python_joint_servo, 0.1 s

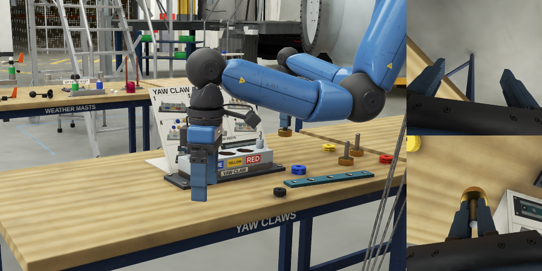R joints 37 4 100 0 -104 -19, 381 -444 107, 0 0 -100, 32 95 0, 15. L joints 25 17 91 0 -108 -25, 490 409 149, 0 0 -100, 0 100 0, 94. Torso joints 834. Base. Camera 303 1332 463, 20 -95 -22, -98 -21 1
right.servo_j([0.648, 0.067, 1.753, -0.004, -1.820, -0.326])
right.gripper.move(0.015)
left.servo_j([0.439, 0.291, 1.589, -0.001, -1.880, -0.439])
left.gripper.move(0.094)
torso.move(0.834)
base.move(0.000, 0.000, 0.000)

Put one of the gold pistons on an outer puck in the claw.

right.servo_j([0.515, 0.061, 1.806, 0.001, -1.870, -0.191])
right.gripper.move(0.000)
left.servo_j([0.440, 0.290, 1.589, 0.000, -1.880, -0.440])
